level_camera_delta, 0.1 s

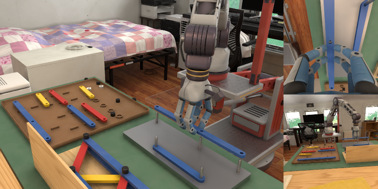R 151 428 717, 0 100 0, -78 0 -62, 15, tips 18 -16 146, 18 15 147, -18 15 146, -18 -16 146. Base. Camera 508, 0 42 91, 100 -1 0

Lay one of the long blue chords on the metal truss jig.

R500503501500500500485t500511496i500484494m500485494r500515494
